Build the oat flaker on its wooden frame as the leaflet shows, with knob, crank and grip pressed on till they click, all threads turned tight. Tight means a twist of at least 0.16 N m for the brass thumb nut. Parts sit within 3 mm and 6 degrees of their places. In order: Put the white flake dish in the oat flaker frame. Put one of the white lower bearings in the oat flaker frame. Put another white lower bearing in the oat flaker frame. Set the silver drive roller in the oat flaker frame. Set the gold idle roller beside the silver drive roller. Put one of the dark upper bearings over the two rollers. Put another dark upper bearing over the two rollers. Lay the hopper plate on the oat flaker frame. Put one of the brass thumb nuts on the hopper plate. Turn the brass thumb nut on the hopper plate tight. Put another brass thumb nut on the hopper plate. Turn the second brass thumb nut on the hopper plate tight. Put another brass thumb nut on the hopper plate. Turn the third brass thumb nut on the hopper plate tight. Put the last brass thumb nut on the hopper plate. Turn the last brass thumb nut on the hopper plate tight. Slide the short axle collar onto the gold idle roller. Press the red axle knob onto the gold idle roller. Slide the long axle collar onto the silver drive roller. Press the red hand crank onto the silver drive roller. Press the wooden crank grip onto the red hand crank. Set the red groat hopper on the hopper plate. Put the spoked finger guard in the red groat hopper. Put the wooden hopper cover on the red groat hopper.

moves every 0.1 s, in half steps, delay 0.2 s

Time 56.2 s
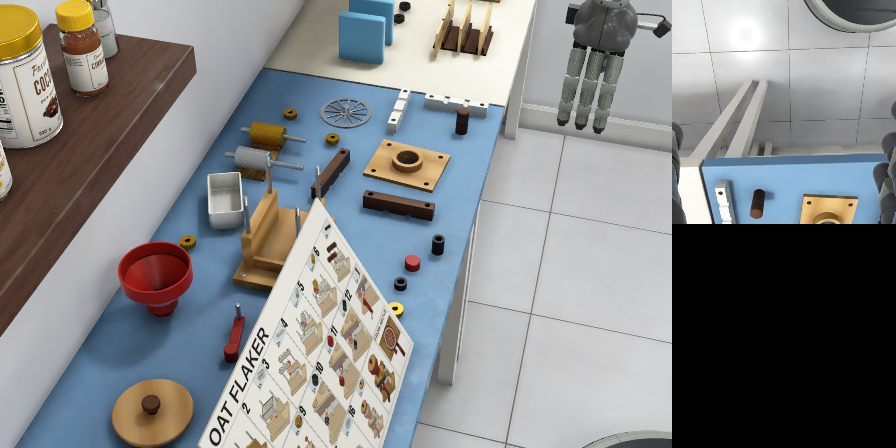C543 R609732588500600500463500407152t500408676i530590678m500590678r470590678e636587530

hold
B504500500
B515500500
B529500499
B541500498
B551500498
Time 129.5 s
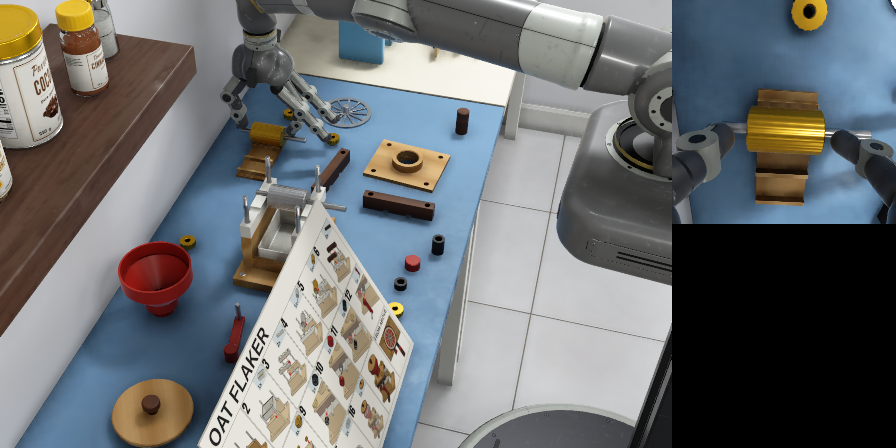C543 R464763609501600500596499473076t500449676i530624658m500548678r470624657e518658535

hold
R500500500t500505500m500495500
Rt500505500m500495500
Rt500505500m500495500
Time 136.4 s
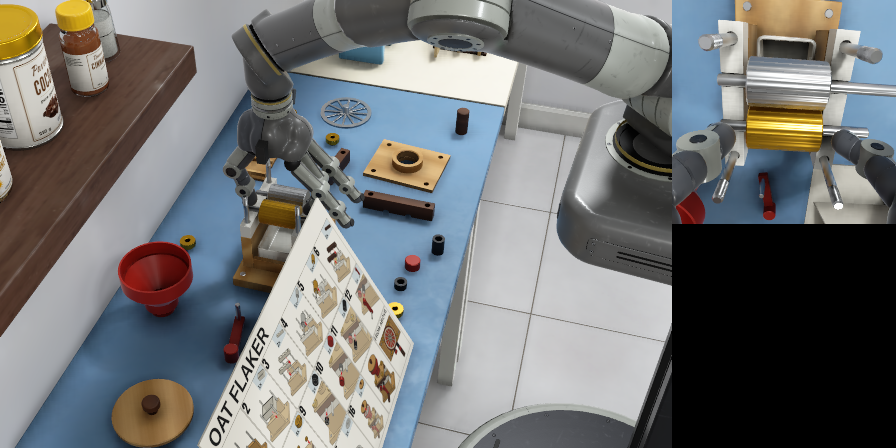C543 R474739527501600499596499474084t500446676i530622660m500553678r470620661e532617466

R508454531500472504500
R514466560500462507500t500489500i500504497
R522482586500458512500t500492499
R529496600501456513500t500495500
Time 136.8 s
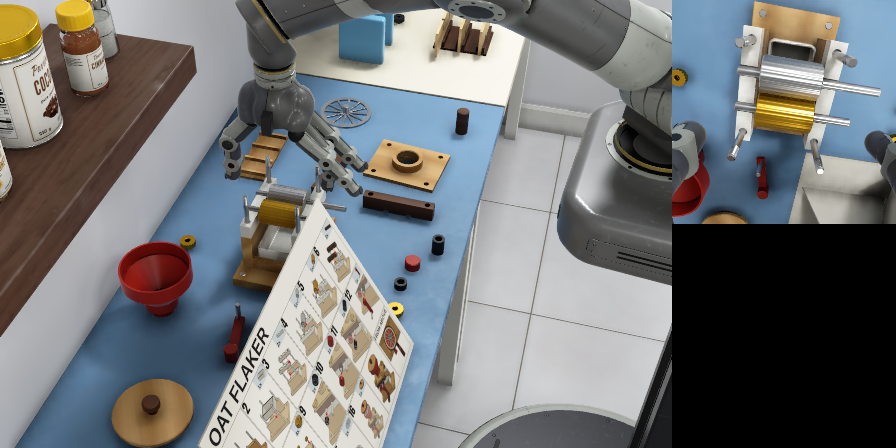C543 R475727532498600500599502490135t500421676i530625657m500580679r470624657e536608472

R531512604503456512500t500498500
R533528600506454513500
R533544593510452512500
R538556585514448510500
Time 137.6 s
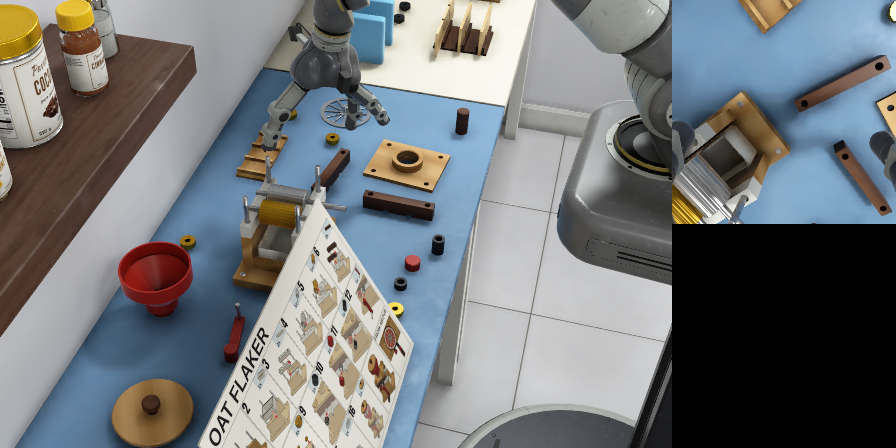C543 R489742572481598503577513563141t500417676i530624658m500580679r470624657e536604511

R528564532519452500500
R512546516514466500500
R502524503508480502500e505508526
R500508500503494501500e500504507
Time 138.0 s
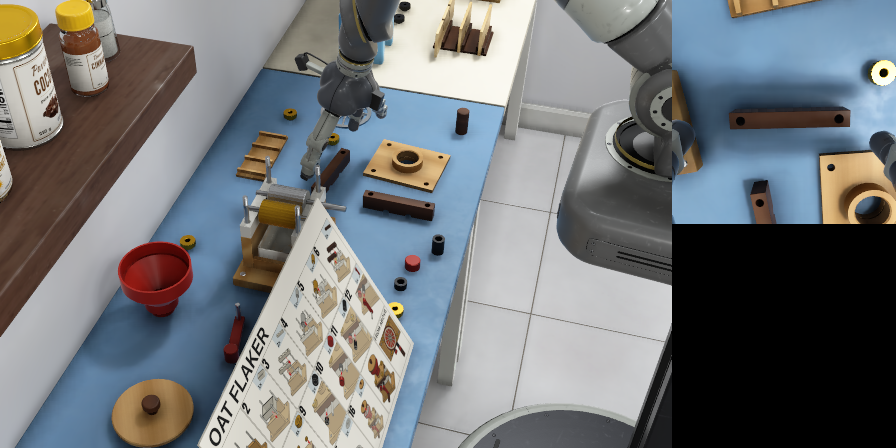C543 R496758581479597511542499591141t500417676i530624658m500580679r470624657e538607528

hold
hold
R497518499
R496536500
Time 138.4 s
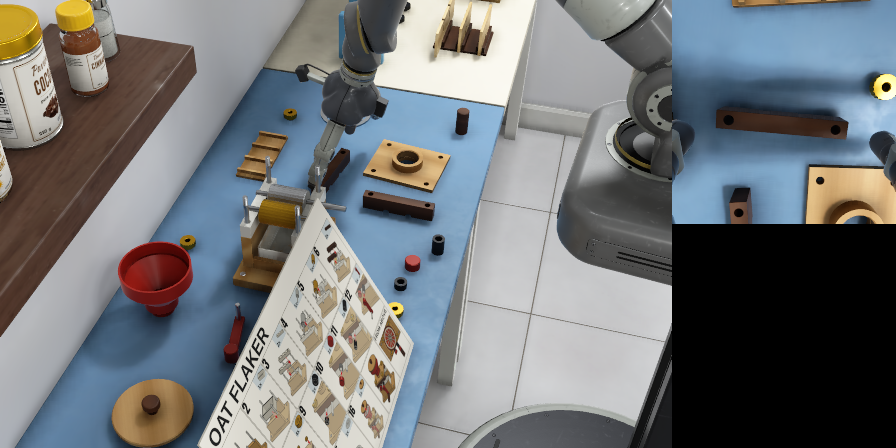C543 R496759581478597511539498592141t500417676i530624658m500580679r470624657e538608528

R495538503
R497532502498502501500
R498524501
R498520501
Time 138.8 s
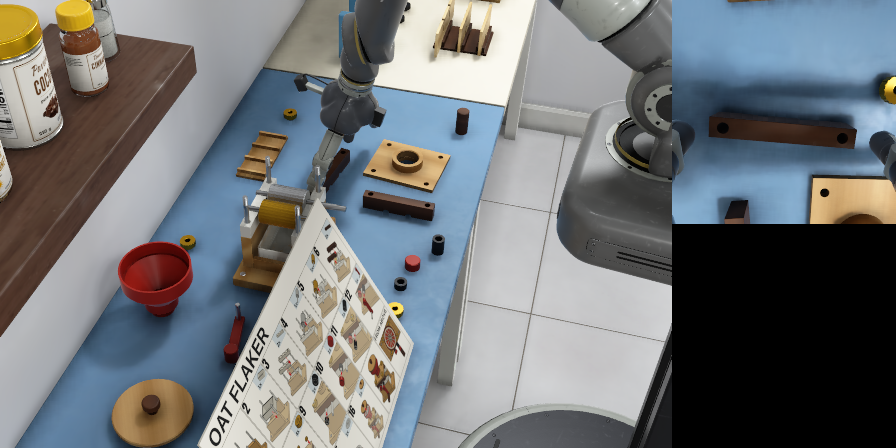C543 R495765582479597511540498592141t500417676i530624658m500580679r470624657e536613533

hold
hold
hold
hold
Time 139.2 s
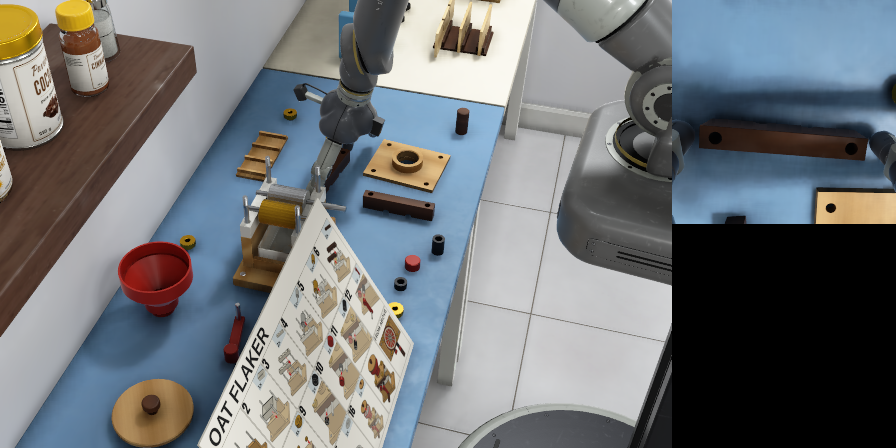C543 R495769582478597511540499592141t500417676i530624658m500580679r470624657e535615535

Rt500505500m500497500
R500502500t500506500m500496500
hold
Rm500497500
Rt500501500m500497500
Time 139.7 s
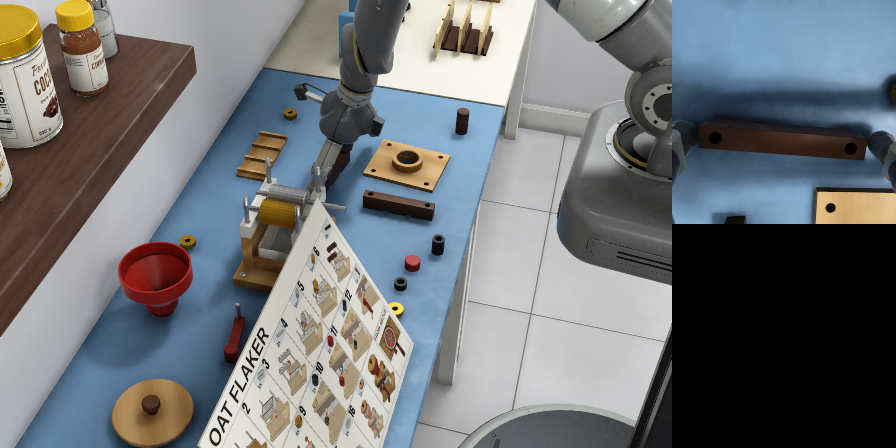C543 R495769582478597511540499592132t500421676i530624658m500577679r470624657e535615535

Rt500502500m500497500
Rt500503500m500497500
Rt500503500m500497500
Rt500499500m500500499
Rt500506501i500499501m500488501r500498502
Rt500515502i500495504m500475502r500496504
Rt500522502i500491507m500467501r500493506
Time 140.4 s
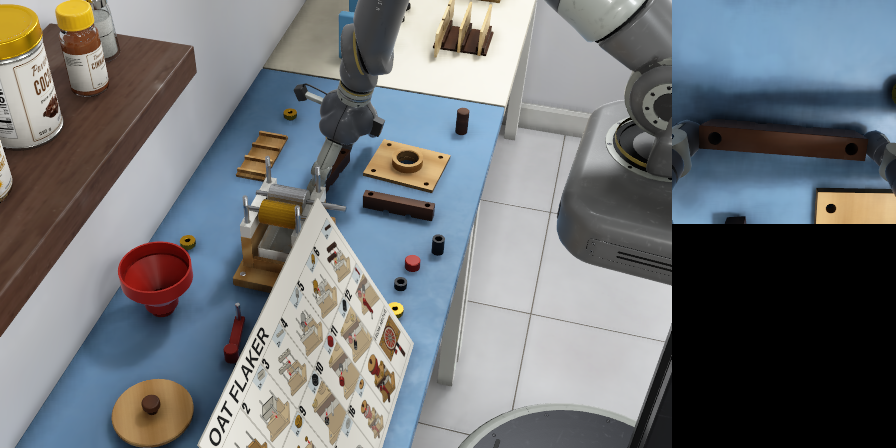C543 R495769582478597511540499592126t500424676i530624658m500573678r470624657e535615535

Ri500492507m500469501r500492506
Rt500524501i500492506m500467500r500492506
Ri500492505r500492506
Ri500492505r500492505
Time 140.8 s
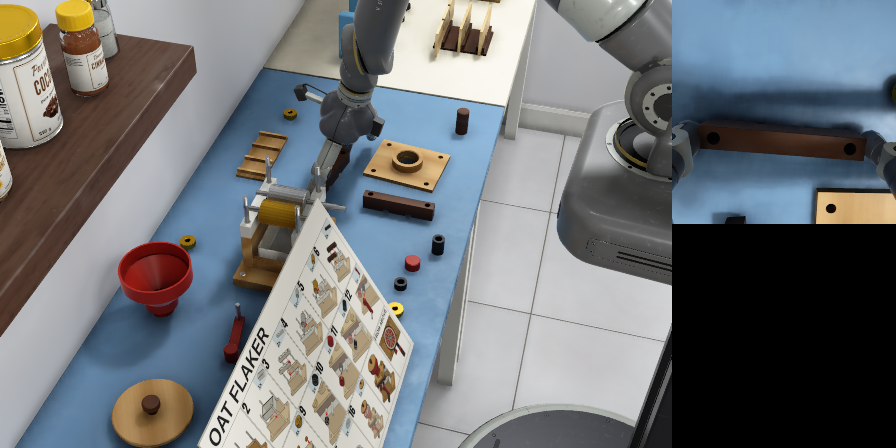C543 R495769582478597511540499592122t500425676i530615665m500570678r470617663e535615535

Rt500522501i500492505m500466500r500492505
Ri500492505r500492505
Ri500492504r500492505
Rt500522502r500492504
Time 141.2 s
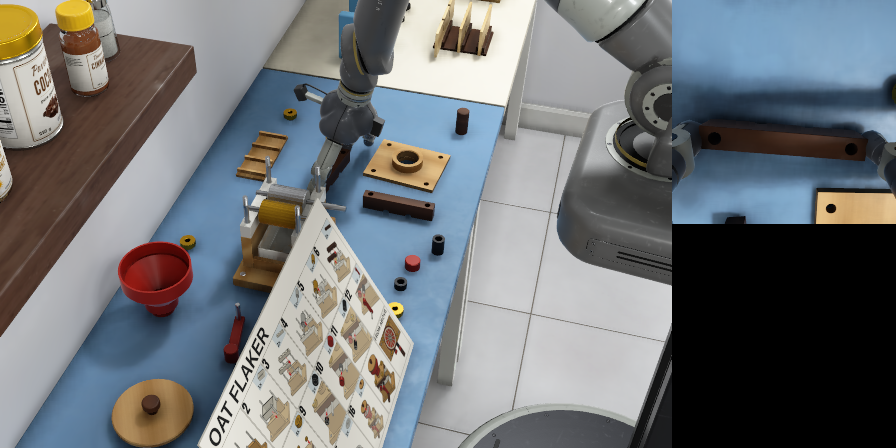C543 R495769582478597511540499592122t500426676i530604672m500571678r470606670e535615535

Ri500496502r500491504
R500496500i500496502
R500476500
R502454499
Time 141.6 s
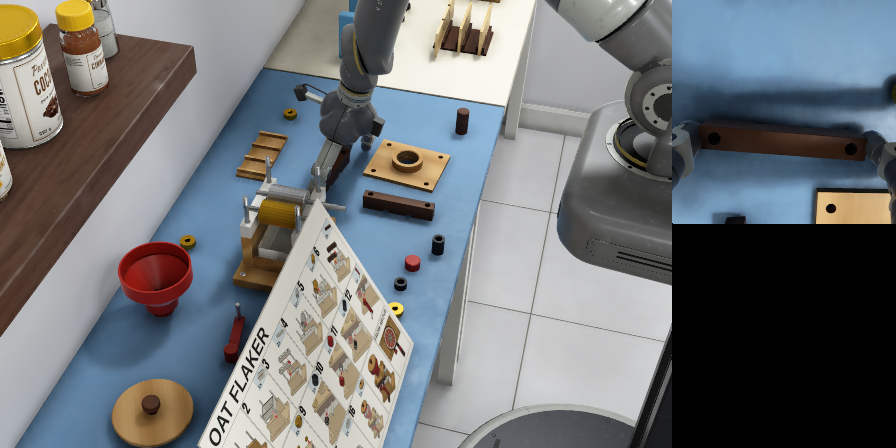C543 R495769582478597511540499592122t500426676i530598675m500571678r470597675e535615535

R505440492500498500500
R509434485501496497500
R519434467500494496500
R529434446497492495500
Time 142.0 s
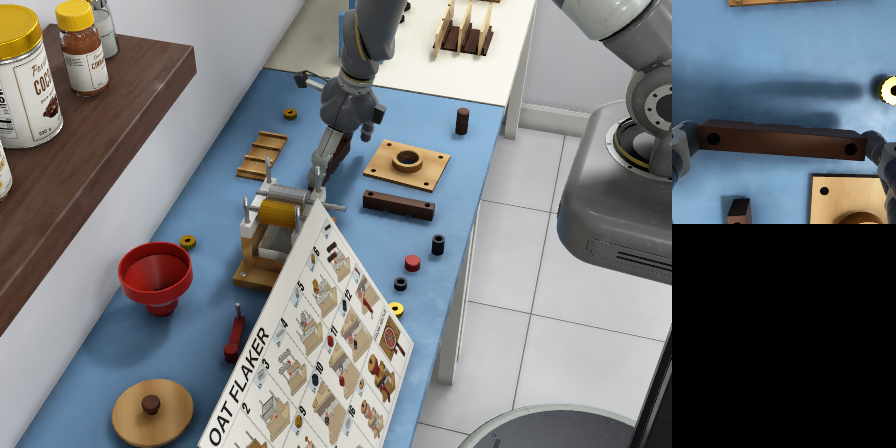C543 R496759581478597511539499592122t500426676i530595676m500571678r470595676e538606527

R534438435496490493500
R531440430497488492500
R518444424497490495500
R506446420496492498500
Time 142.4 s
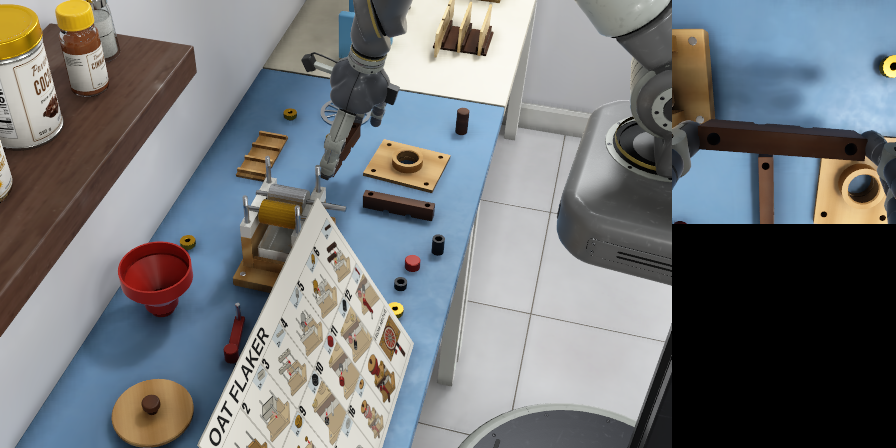C543 R502744569481598508533499594122t500426676i530595676m500571678r470595676e547594514

R492450417497494499500
R478452417498496501500
R464456418499496503500
R455460422499496503500
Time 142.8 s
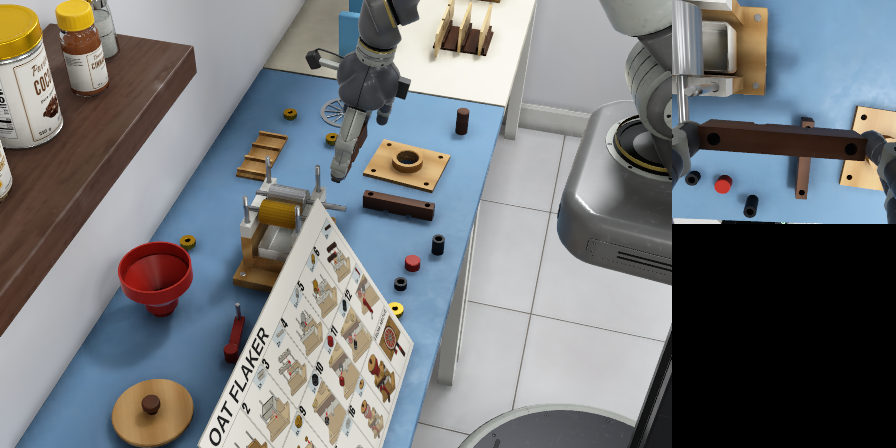C543 R502732551481598505528500596122t500426676i530595676m500571678r470595676e557586500

R449472428500498504500
R446484437502498503500
R454498454504498502500
R466506469
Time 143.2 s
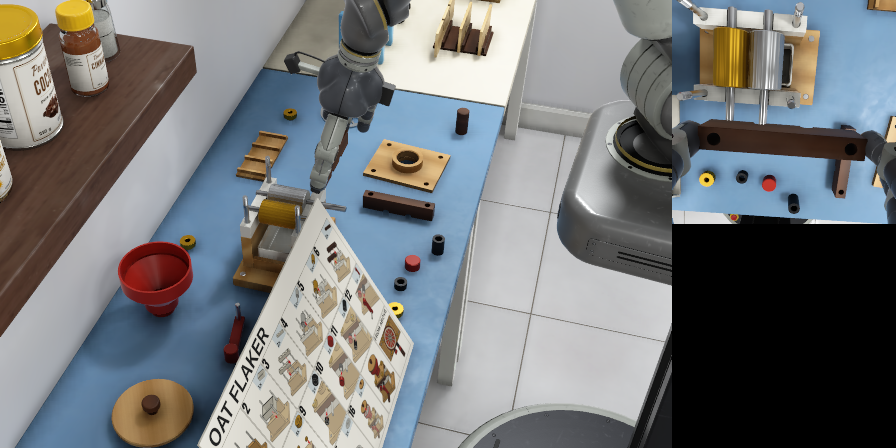C543 R491725533477597506526500597122t500426676i530595676m500571678r470595676e560584490

R483504485
hold
hold
R500512500501500502500
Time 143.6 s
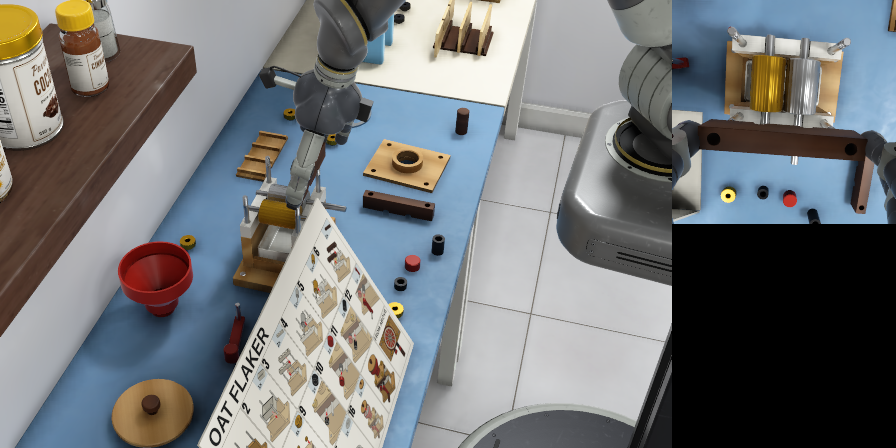C543 R486725529477597507526499597122t500426676i530595676m500571678r470595676e558586487

R500524500
R501522502
R501514502
R501508502
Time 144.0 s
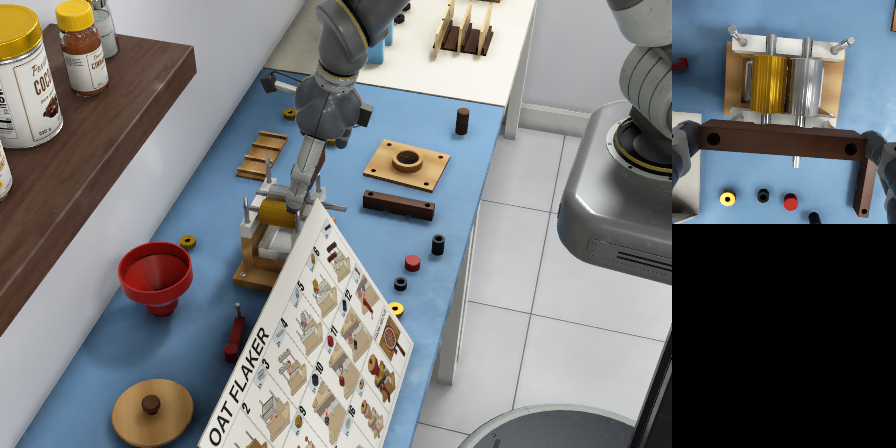C543 R486729529477597508526499597122t500426676i530595676m500571678r470595676e556587487

hold
hold
hold
R502508499
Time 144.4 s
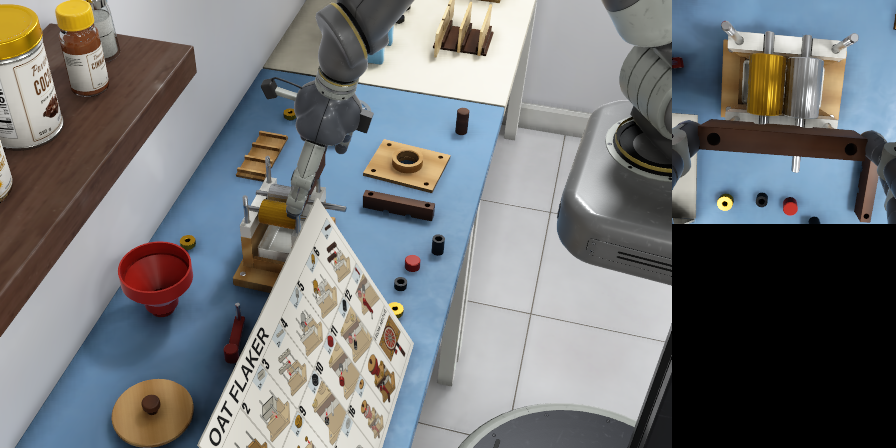C543 R486730529476597508526499597122t500426676i530595676m500571678r470595676e555587488

R500518500
R500520500
R500516500
hold
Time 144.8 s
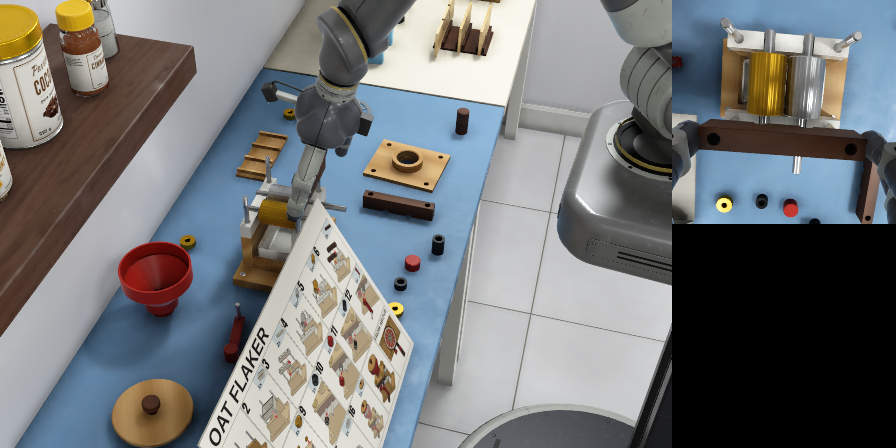C543 R486733529476597507526499597122t500426676i530595676m500571678r470595676e553589489

R500502500
hold
hold
R500508500
R500518500
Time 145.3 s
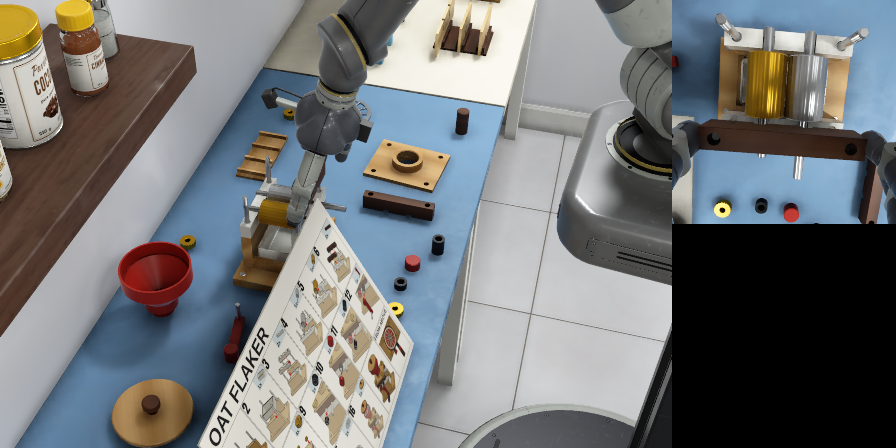C543 R486734529476597507526499597122t500426676i530595676m500571678r470595676e552589489

R501524502
R501522502
R503520501
R500518500
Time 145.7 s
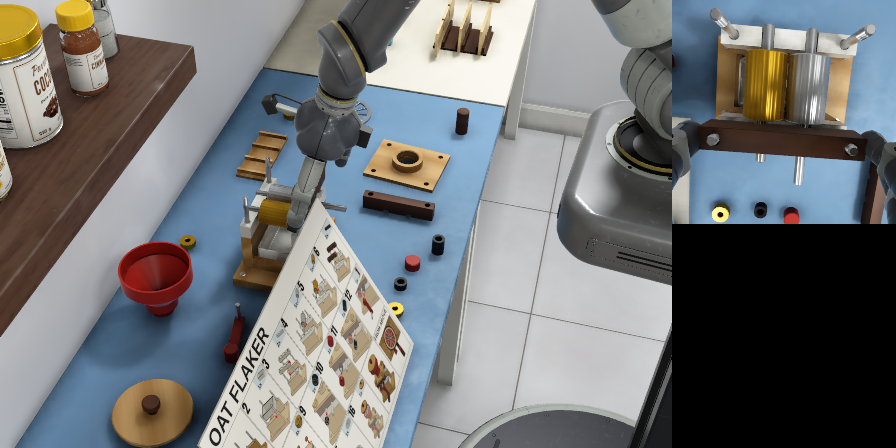C543 R486739529476597507526499597122t500426676i530595676m500571678r470595676e549591491

R500512500
hold
hold
hold
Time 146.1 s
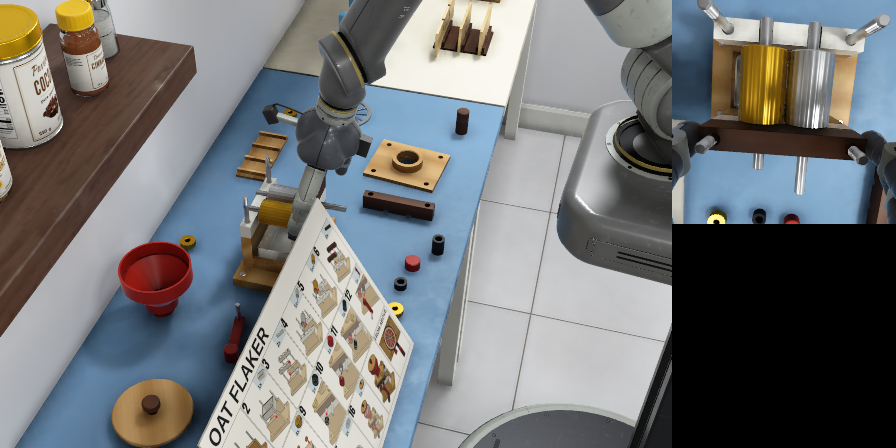C543 R486742529476597507526499597122t500426676i530595676m500571678r470595676e547592493

Rt500517502m500475501
Rt500506501m500491501
Rt500499500m500501500
Rt500498500m500502500
Rt500497500m500503500
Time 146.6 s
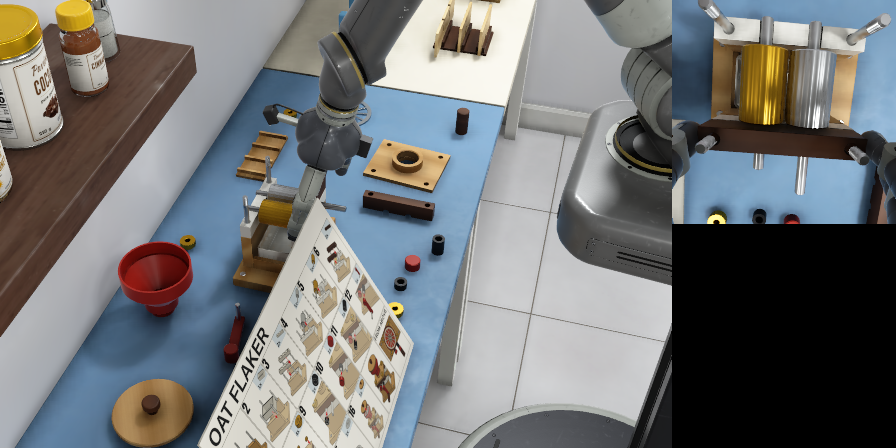C543 R486742529476597507526499597124t500425676i530595676m500572678r470595676e547592493

Rt500496501m500503501
Rt500494500i500514492m500507500r500513493
Rt500496500i500519489r500520489
Ri500519488
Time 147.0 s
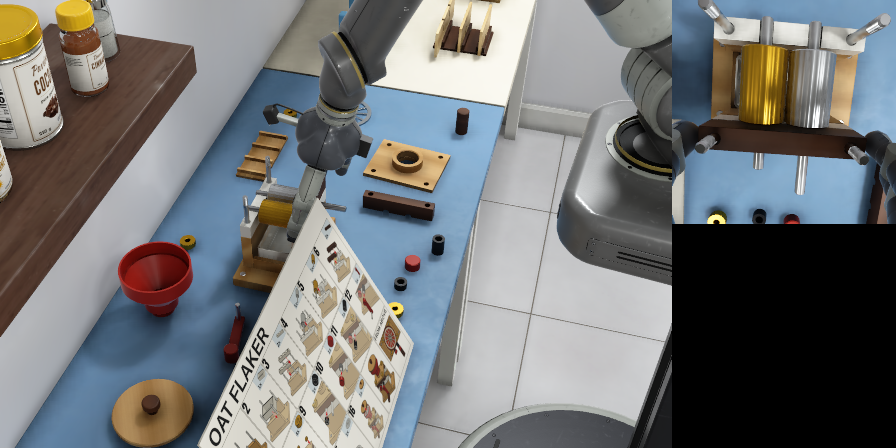C543 R486742529476597507526499597136t500419676i530602673m500578679r470601673e547592493

Ri500515489r500516489
Ri500511491r500511492
Ri500508494r500509493
Ri500505496
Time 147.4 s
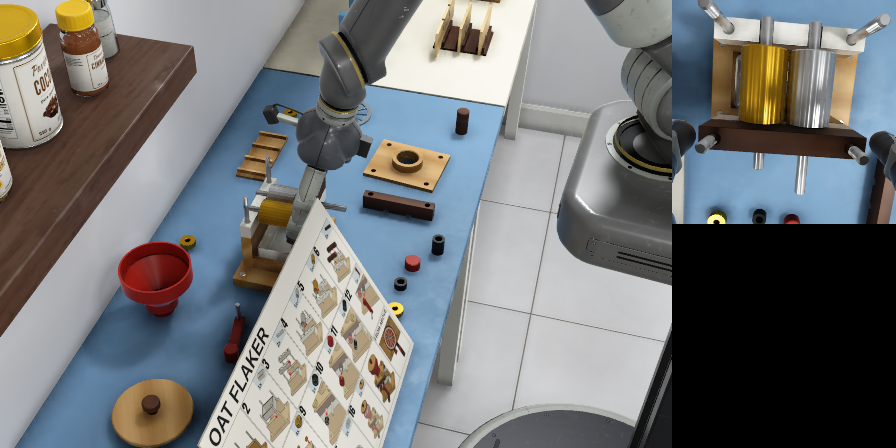C543 R486742529476597507526499597140t500417676i530621660m500580678r470622660e547592493

R500496500
R500474500t500499500r500501499
R500450500i500503497
R502434499e541474467
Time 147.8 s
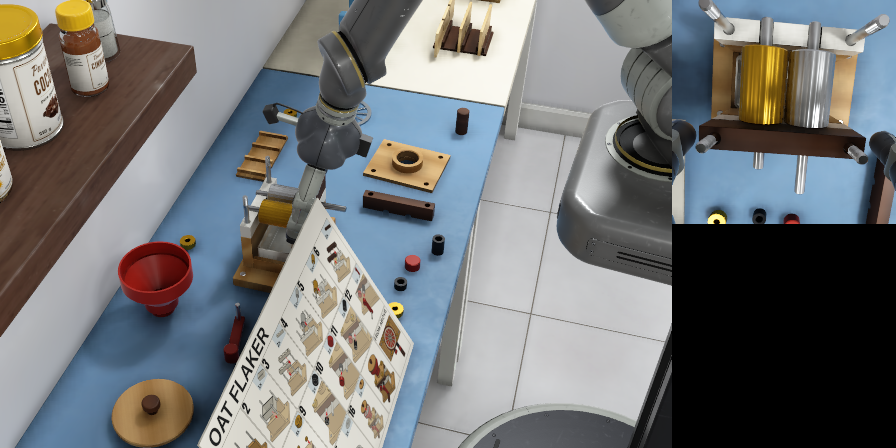C543 R486739529476597507525499597140t500417676i530622660m500580678r470624658e549591492

R503436501500496500500e542476473
R507458507500480496500e529482501
R517486520502466492500
R530514533501454490500
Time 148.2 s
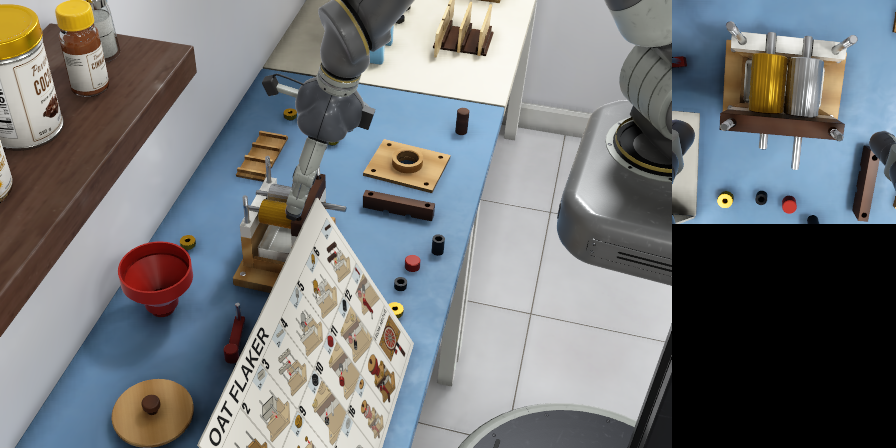C543 R487727529477597506519499598141t500416676i530623659m500580678r470624657e557586488

R546534542498448489500
R552542548496446491500
R552542548496446493500
R555544548497444495500
